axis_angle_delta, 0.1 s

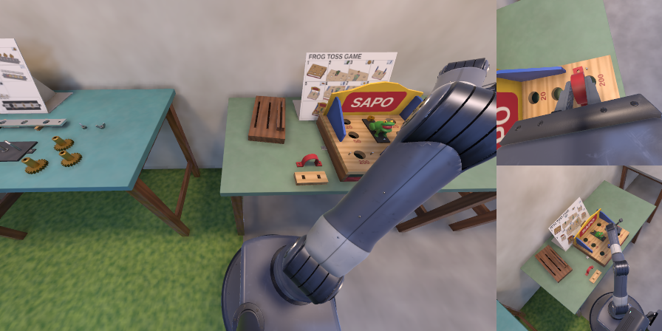R 454 -510 188, 7 -61 -79, -99 -11 -1, 23. Base. Head 0 53. Camera 15 152 561, 60 0 -80, 0 -100 0

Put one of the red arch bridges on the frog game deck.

position: -0.8 -1.7 -2.8; rotation: -0.12 0.01 -0.99 4.0; gripper: 0.0
base: 0.0 0.0 0.0
